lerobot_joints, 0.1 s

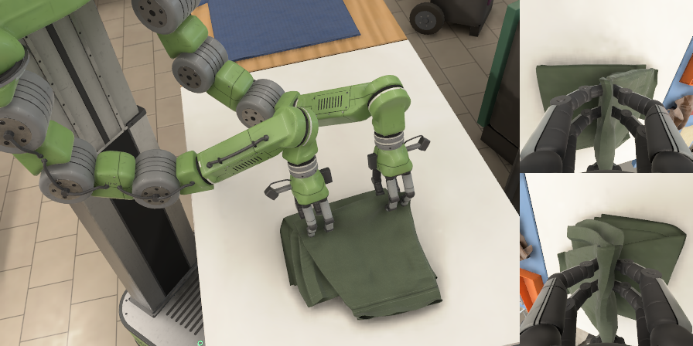R joints -42 9 46 57 112 135 22, 506 85 123, 26 -17 -95, -76 57 -31, 3, tips 19 -11 144, 18 8 143, -18 8 143, -18 -12 145. L joints 10 15 32 69 147 130 -89, 616 230 123, 23 -20 -95, 77 -56 31, 3, tips 19 11 144, 18 -9 143, -18 -9 143, -18 10 144. Torso joints 748. Base. Camera 883 -445 1064, -46 47 -75, 80 58 -13
{"right_j1.pos": -42.1, "right_j2.pos": 9.1, "right_j3.pos": 45.9, "right_j4.pos": 57.2, "right_j5.pos": 111.5, "right_j6.pos": 135.0, "right_j7.pos": 22.1, "right_grip.pos": 2, "right_thumb_x.pos": 18.9, "right_thumb_y.pos": -11.1, "right_thumb_z.pos": 144.1, "right_index_x.pos": 18.4, "right_index_y.pos": 7.5, "right_index_z.pos": 142.8, "right_middle_x.pos": -18.4, "right_middle_y.pos": 8.3, "right_middle_z.pos": 143.4, "right_ring_x.pos": -18.4, "right_ring_y.pos": -12.1, "right_ring_z.pos": 144.8, "left_j1.pos": 9.9, "left_j2.pos": 14.8, "left_j3.pos": 32.3, "left_j4.pos": 68.5, "left_j5.pos": 147.3, "left_j6.pos": 130.0, "left_j7.pos": -88.7, "left_grip.pos": 3, "left_thumb_x.pos": 18.6, "left_thumb_y.pos": 10.5, "left_thumb_z.pos": 144.5, "left_index_x.pos": 18.4, "left_index_y.pos": -8.7, "left_index_z.pos": 143.1, "left_middle_x.pos": -18.4, "left_middle_y.pos": -9.0, "left_middle_z.pos": 143.4, "left_ring_x.pos": -18.4, "left_ring_y.pos": 10.4, "left_ring_z.pos": 144.3, "t1.pos": 748.3, "forward.pos": 0.0, "left.pos": 0.0, "turn_left.pos": 0.0}

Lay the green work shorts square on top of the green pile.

{"right_j1.pos": -42.9, "right_j2.pos": 8.7, "right_j3.pos": 44.6, "right_j4.pos": 58.1, "right_j5.pos": 113.6, "right_j6.pos": 134.5, "right_j7.pos": 24.1, "right_grip.pos": 0, "right_thumb_x.pos": 18.6, "right_thumb_y.pos": 12.5, "right_thumb_z.pos": 130.2, "right_index_x.pos": 18.4, "right_index_y.pos": -23.2, "right_index_z.pos": 122.6, "right_middle_x.pos": -18.4, "right_middle_y.pos": -24.3, "right_middle_z.pos": 122.3, "right_ring_x.pos": -18.4, "right_ring_y.pos": 24.0, "right_ring_z.pos": 121.7, "left_j1.pos": 10.4, "left_j2.pos": 13.3, "left_j3.pos": 32.9, "left_j4.pos": 68.4, "left_j5.pos": 145.2, "left_j6.pos": 131.2, "left_j7.pos": -90.5, "left_grip.pos": 0, "left_thumb_x.pos": 18.4, "left_thumb_y.pos": -13.5, "left_thumb_z.pos": 131.0, "left_index_x.pos": 18.4, "left_index_y.pos": 23.8, "left_index_z.pos": 122.2, "left_middle_x.pos": -18.4, "left_middle_y.pos": 23.4, "left_middle_z.pos": 122.9, "left_ring_x.pos": -18.4, "left_ring_y.pos": -23.8, "left_ring_z.pos": 122.3, "t1.pos": 748.4, "forward.pos": -0.2, "left.pos": 0.1, "turn_left.pos": 0.0}
